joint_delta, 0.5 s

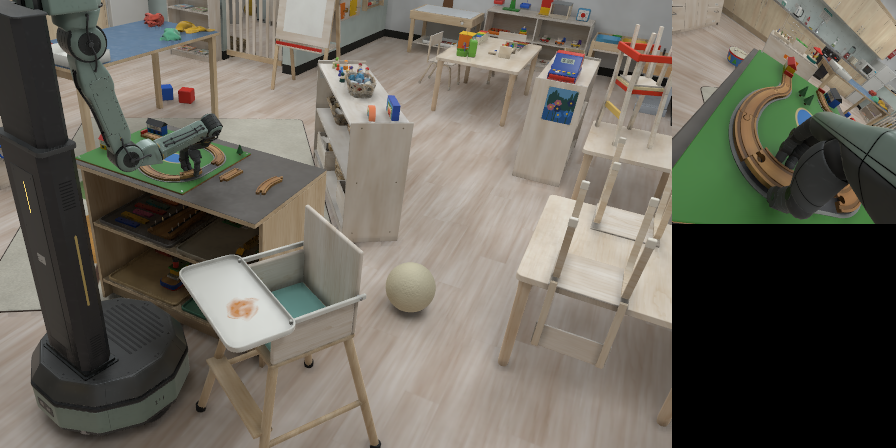R joints 11 7 96 38 -103 -85, 493 41 39, 0 0 -100, 13 99 0, 36, tips 19 27 148, 30 82 150, 8 82 150, -13 52 67. Torso joints 673. Base. Camera -897 -1673 1095, 70 49 -51, 60 -79 7

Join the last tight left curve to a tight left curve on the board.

R501496499499505499484t501514497i499493498m500493498r500500500 B500500500
